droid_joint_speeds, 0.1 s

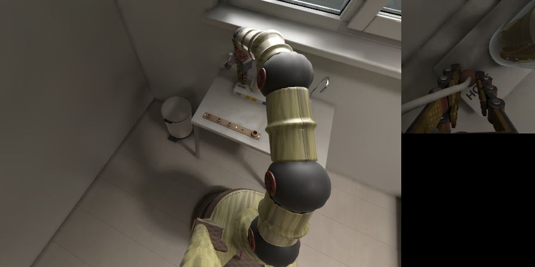R joints -20 33 30 57 -18 56 79, 755 189 786, 17 -21 -96, -76 -65 0, 22. Torso joints 35. Base. Camera 31 211 1504, 41 13 -90, 31 -95 0

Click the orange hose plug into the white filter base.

[0.01, 0.05, 0.01, -0.02, 0.00, -0.03, 0.00, 0.91, -0.001, 0.000, 0.000, 0.00]
